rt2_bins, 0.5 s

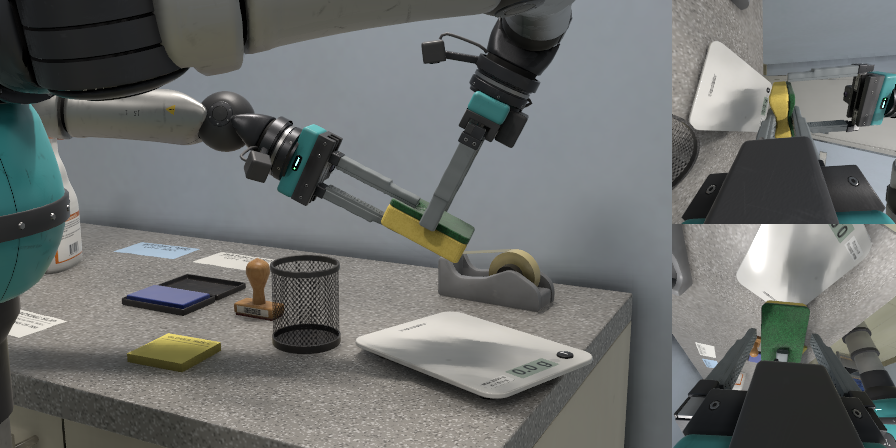R 483 -206 170, -11 42 -90, -96 -26 -1, 80. L 472 -168 166, 23 -87 -43, 12 -41 90, 22. Camera -405 -590 362, 85 49 -21, 50 -87 -1

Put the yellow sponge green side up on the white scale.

0 127 130 121 128 128 128 0 128 128 128 128 128 128 190
